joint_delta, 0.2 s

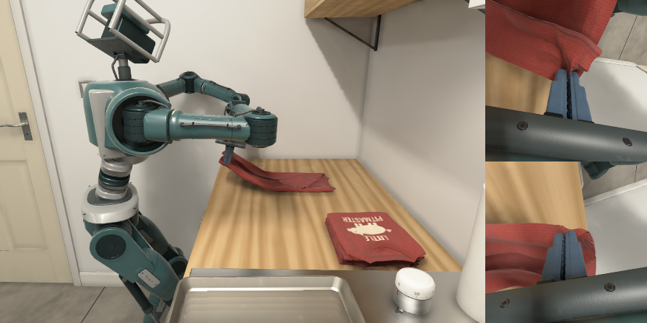R joints 87 28 -88 112 -84 77 19, 358 -7 959, -12 26 -96, -89 41 21, 2. L joints 103 33 -109 98 109 -86 -55, 427 144 957, -21 5 -98, -88 42 21, 2. Torso joints 394. Base. Camera -3 -1076 1329, 35 88 -32, 93 -37 -1

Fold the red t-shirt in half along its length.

R510500518502533513505498 L516502508502526470504498 B500500500
